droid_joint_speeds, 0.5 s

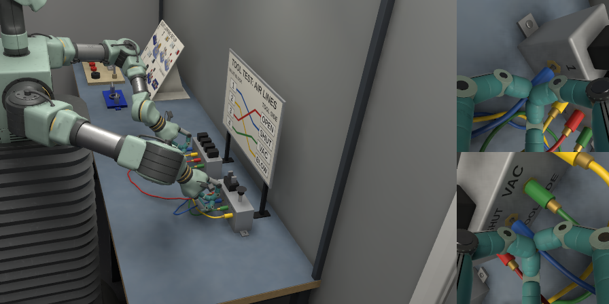R joints 87 44 -122 116 43 -72 -58, 554 -229 50, 65 -1 -76, -76 1 -65, 2, tips 0 -6 128, 10 4 133, -10 4 132. L joints 81 27 -115 113 53 -89 -47, 552 101 50, 67 0 -75, 75 0 67, 2, tips 0 5 128, 10 -4 133, -10 -4 133. Torso joints 432. Base. Camera 102 -1358 974, 34 79 -52, 93 -34 9

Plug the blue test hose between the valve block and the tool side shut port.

[0.00, -0.03, 0.01, -0.08, 0.01, 0.05, -0.03, 1.00, 0.000, 0.000, 0.000, 0.000, 0.000, 0.000, 0.000, 0.000, 0.000, 0.02, -0.01, 0.01, -0.08, 0.04, 0.09, -0.08, 1.00, 0.000, 0.000, 0.000, 0.000, 0.000, 0.000, 0.000, 0.000, 0.000, 0.000, 0.000, 0.000, 0.000]
